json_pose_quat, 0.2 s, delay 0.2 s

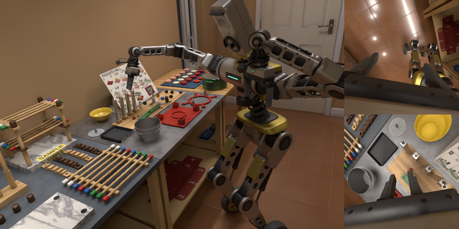R 500 -477 220, 37 12 -92, 0 -99 -13, 29. L 239 300 326, 0 0 -100, -8 -100 0, 110. Base. Camera 877 977 709, -36 -83 -43, -89 44 -10
{"right": {"position": [0.500, -0.477, 0.220], "rotation": [0.066, -0.980, 0.012, -0.187], "gripper": 0.029}, "left": {"position": [0.239, 0.300, 0.326], "rotation": [0.001, 0.999, -0.038, -0.001], "gripper": 0.110}, "base": [0.000, 0.000, 0.000]}

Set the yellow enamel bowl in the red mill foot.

{"right": {"position": [0.499, -0.478, 0.221], "rotation": [0.066, -0.980, 0.012, -0.189]}, "left": {"position": [0.239, 0.299, 0.326], "rotation": [0.000, 0.999, -0.038, -0.001]}, "base": [0.033, 0.001, 0.089]}
